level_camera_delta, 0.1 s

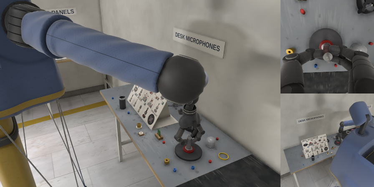R 230 729 890, 6 100 4, 92 -7 38, 13, tips 0 -21 158, 15 14 160, -15 16 160. Base. Camera 797, -1 45 89, 100 3 0

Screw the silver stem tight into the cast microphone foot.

R501500500500500500487t500499500i500501500m500501500 B500500500
